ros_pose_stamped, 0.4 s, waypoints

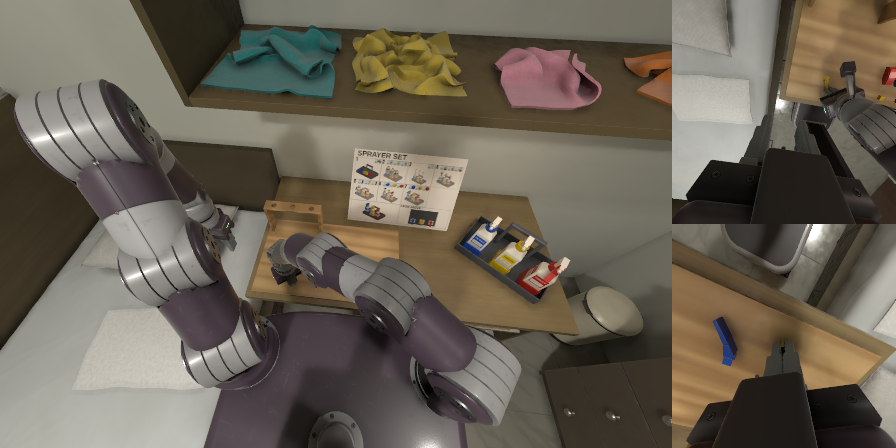R 331 209 26, -1 0 -100, -58 82 0, 5. L 323 363 282, 0 0 -100, 0 -100 0, 35. Base. Camera 12 11 919, 55 6 -84, 11 -99 0
right_pose: {position: {x: 0.3305, y: 0.2087, z: 0.0255}, orientation: {x: 0.302, y: -0.953, z: 0.001, w: 0.004}}
right_gripper: {position: 0.0054}
left_pose: {position: {x: 0.3235, y: 0.3627, z: 0.2824}, orientation: {x: 1.000, y: -0.002, z: 0.001, w: 0.001}}
left_gripper: {position: 0.0352}
base: {forward: 0.0000, left: 0.0000, turn_left: 0.000}

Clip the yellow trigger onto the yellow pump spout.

right_pose: {position: {x: 0.3255, y: 0.2029, z: 0.0585}, orientation: {x: 0.264, y: -0.964, z: 0.002, w: 0.017}}
right_gripper: {position: 0.0000}
left_pose: {position: {x: 0.3265, y: 0.3393, z: 0.2894}, orientation: {x: 0.999, y: -0.006, z: 0.008, w: 0.034}}
base: {forward: 0.0000, left: 0.0002, turn_left: 0.000}
